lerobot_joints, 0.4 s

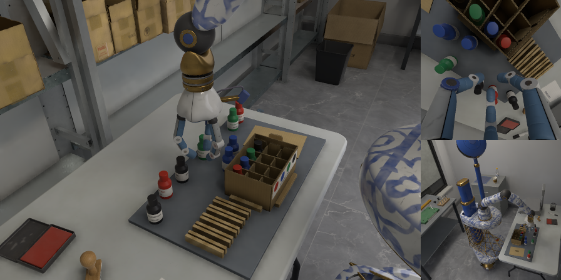R joints -4 51 16 94 -15 41 -87, 527 147 676, -7 4 -100, -40 92 6, 28, tips 0 -22 146, 19 11 146, -19 11 147. Torso joints 412. Base. Camera 90 579 1147, 56 -59 -59, -73 -68 -3
{"j1.pos": -4.3, "j2.pos": 50.7, "j3.pos": 16.2, "j4.pos": 93.7, "j5.pos": -14.5, "j6.pos": 40.8, "j7.pos": -87.1, "grip.pos": 20, "thumb_x.pos": 0.0, "thumb_y.pos": -22.5, "thumb_z.pos": 146.4, "index_x.pos": 18.9, "index_y.pos": 10.7, "index_z.pos": 145.9, "middle_x.pos": -19.3, "middle_y.pos": 11.0, "middle_z.pos": 146.5, "t1.pos": 411.8, "forward.pos": 0.0, "left.pos": 0.0, "turn_left.pos": 0.0}

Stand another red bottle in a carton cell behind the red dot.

{"j1.pos": -9.5, "j2.pos": 65.8, "j3.pos": 17.4, "j4.pos": 64.2, "j5.pos": -7.4, "j6.pos": 63.5, "j7.pos": -79.5, "grip.pos": 20, "thumb_x.pos": 0.0, "thumb_y.pos": -22.6, "thumb_z.pos": 146.4, "index_x.pos": 19.3, "index_y.pos": 10.8, "index_z.pos": 146.1, "middle_x.pos": -19.0, "middle_y.pos": 10.7, "middle_z.pos": 146.1, "t1.pos": 411.8, "forward.pos": -0.1, "left.pos": 0.0, "turn_left.pos": 0.0}
